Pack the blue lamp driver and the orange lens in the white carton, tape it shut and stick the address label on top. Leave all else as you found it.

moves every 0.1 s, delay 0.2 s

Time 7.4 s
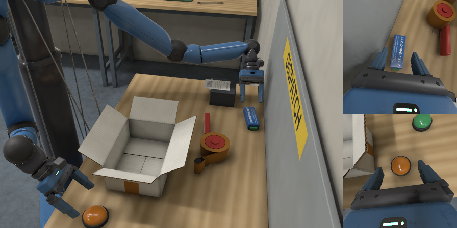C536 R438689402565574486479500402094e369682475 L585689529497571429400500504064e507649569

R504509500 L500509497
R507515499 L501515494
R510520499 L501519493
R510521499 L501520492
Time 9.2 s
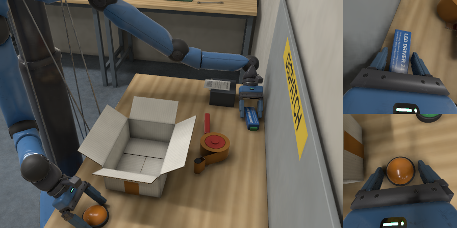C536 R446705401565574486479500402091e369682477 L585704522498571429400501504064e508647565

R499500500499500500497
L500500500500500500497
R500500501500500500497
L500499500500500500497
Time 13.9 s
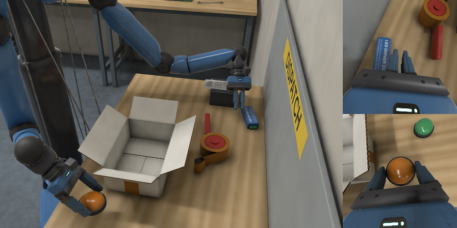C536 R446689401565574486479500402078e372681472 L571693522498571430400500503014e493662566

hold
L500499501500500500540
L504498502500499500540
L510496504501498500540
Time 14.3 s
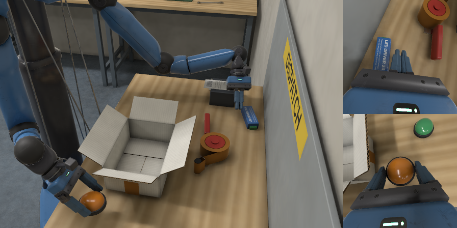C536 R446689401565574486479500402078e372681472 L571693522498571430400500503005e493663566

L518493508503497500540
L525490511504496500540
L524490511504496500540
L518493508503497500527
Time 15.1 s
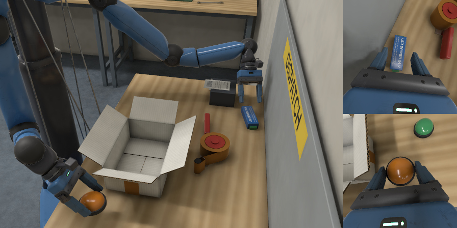C536 R446689401565574486479500402078e372681472 L584688528502575434400500497064e503653567

hold
L500504498
L500509496
L500516493
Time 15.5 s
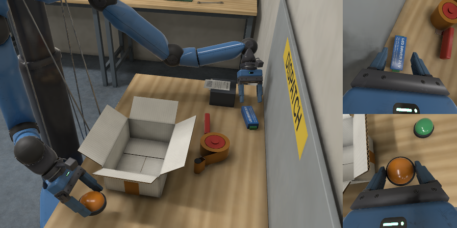C536 R446689401565574486479500402078e372681472 L584688528502575434400500496064e503653567

L500520491
L500521491
L500520492
L500517493
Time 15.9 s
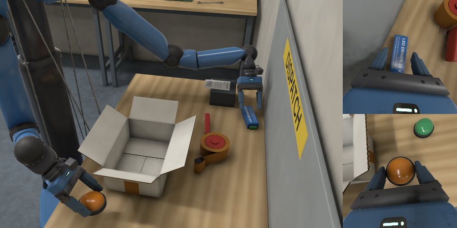C536 R446689401565574486479500402078e372681472 L584696524502575434400500497064e503654565

L500514494
L500510496
L500506498
hold
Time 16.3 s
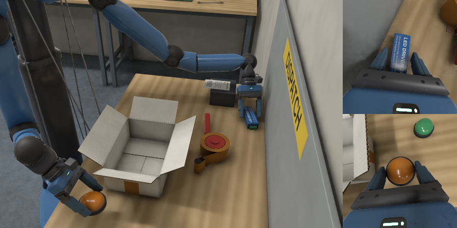C536 R446689401565574486479500402078e372681472 L584703521502575434400500497064e503653564

L500500500
hold
L500500500
L500500500500500500497
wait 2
L500499500500500500497
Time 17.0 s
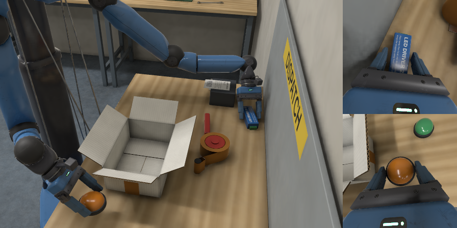C536 R446689401565574486479500402078e372681472 L584705521502575434400500497064e503653563

hold
L500500500500500500497
hold
L500499501500500500497
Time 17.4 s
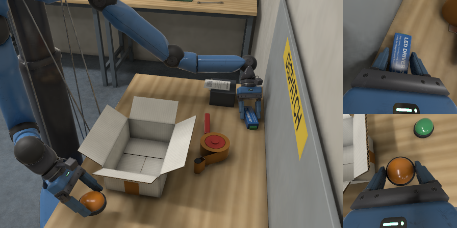C536 R446689401565574486479500402078e372681472 L584704521502575434400500497058e503653563

hold
L499500500500500500497
L499500500
L500500500500500500497
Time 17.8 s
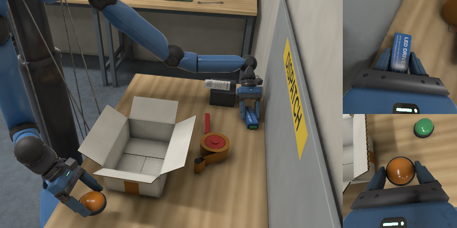C536 R446689401565574486479500402078e372681472 L584704521502576434400500497052e503653563

L500500500
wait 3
L500495500
L499489500
L499480500
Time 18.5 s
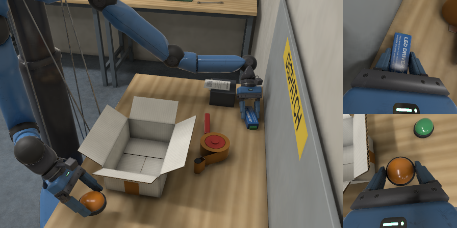C536 R446689401565574486479500402078e372681472 L584704521502576435400500497049e503653563

L497472500
L492466501
L485465501
L477471501
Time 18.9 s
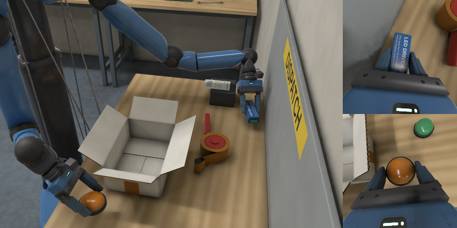C536 R446689401565574486479500402078e372681472 L583695521502576435400500496049e502654563

L471479501
L473488501
L481495501
L490499500
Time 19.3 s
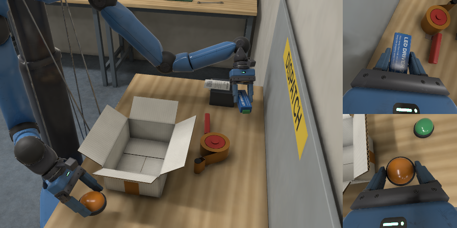C536 R446689401565574486479500402078e372681472 L573684521503576435400500496049e496661564

L497500500
hold
hold
R499499500
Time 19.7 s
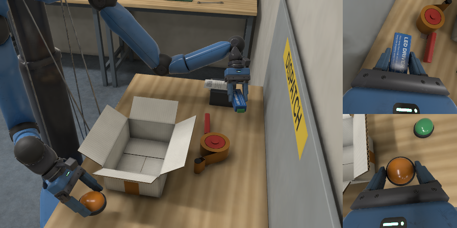C536 R446689401565574486479500402078e372681472 L569683521502576435400500496049e492664564

R499495500e500496500 L499495500e500496500
R500489500e500489500 L499489500e500489500
R500482500e500482500 L500482501e500482500
R499477501e500479499 L500477501e501479500
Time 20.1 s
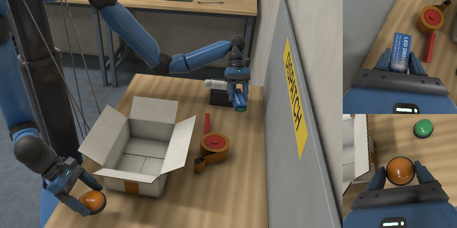C536 R446687401565574486479500402078e372681472 L569682521502576435400500497049e492663564

R499472501e501479498 L499472501e502478500
R500475500e501479498 L499474500e501479500
R500480500e500480500 L500479500e500479500
R500480500e500480500 L500480500e500480500
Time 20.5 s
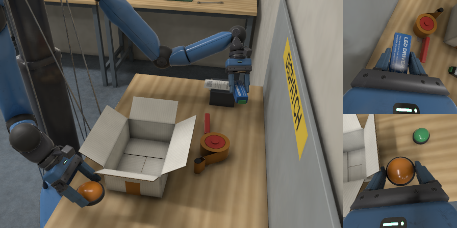C536 R446677401565574485479499402078e373672471 L569671522502576435400500497049e492654564

R499479500e500480500 L500479500e500480500
R499479500e500480500 L500479500e500480500
R499480501e500480500 L499480500e500480500
R500480501e500480500 L499479501e500480500
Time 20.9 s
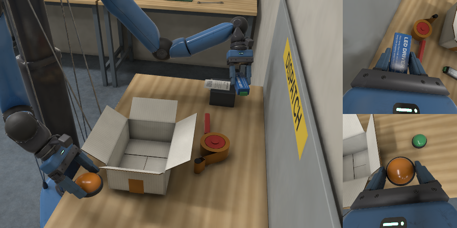C536 R446668401565574486479499402078e373663471 L569662521502576435400500497049e492645564

R500481500e500480500 L500480501e500480500
R500485500e499480502 L500484500e499481500
R499492500e498486503 L500492500e498487500
L499498500
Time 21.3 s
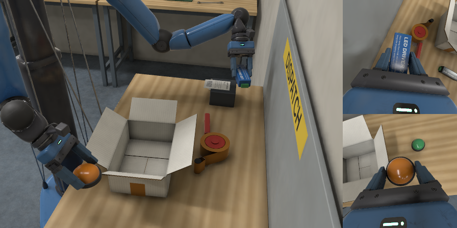C536 R446660401565574486479499402078e373654471 L569654522502576434400500496049e492636564

hold
hold
hold
hold
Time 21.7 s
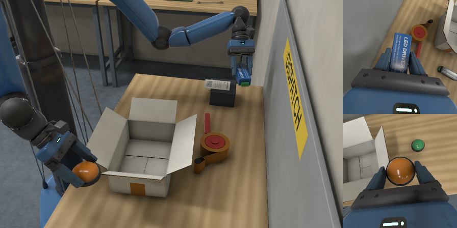C536 R446659401565574486479500402078e372651472 L569653521502576435400500496049e492633564

B495501506
B483503521
B468505538
R497495506 B459507548
B459507548
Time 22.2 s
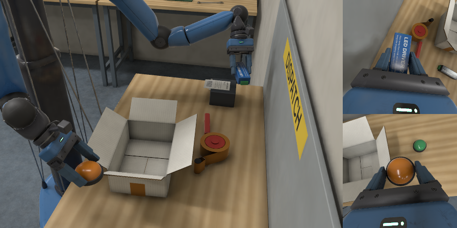C536 R448660404565575488482500402078e372651474 L568654527504576435400500494049e489633569

B468506538
B483503520
hold
hold
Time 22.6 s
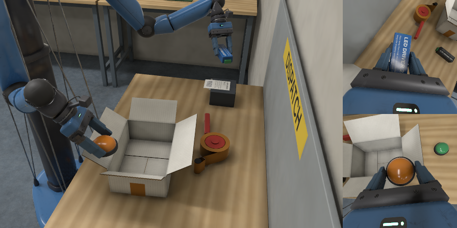C536 R454657431567574496495499400078e371651486 L556652570513575435402500480049e473633597

hold
hold
hold
hold
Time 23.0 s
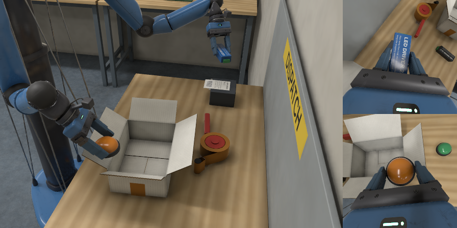C536 R456660427566575497496500400078e370651486 L557653567513576436402500480049e473633597

hold
hold
hold
L497501490 B500500500
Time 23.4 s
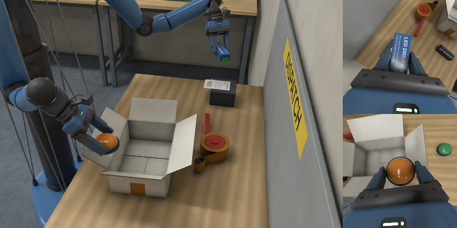C536 R454658431567574497496499400078e370651487 L555652571514575436402500479049e472633598

L490500484499501500500
L483499474498502500500
L477500463498503501500
L475501454499503501500
